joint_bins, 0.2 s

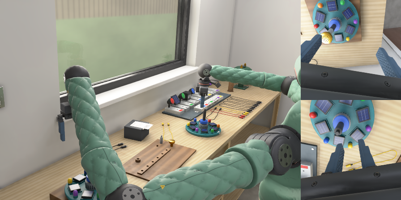R joints 92 43 -84 97 92 -97 8, 820 -201 178, 0 0 -100, -72 69 0, 29. L joints -19 87 45 105 94 -116 14, 545 715 310, 0 0 -100, 0 100 0, 110. Torso joints 558. Base. Camera -464 1154 804, 76 -57 -31, -59 -81 4

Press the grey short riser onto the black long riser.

128 115 126 127 128 130 140 68 128 128 128 128 128 128 128 255 128 128 128 128
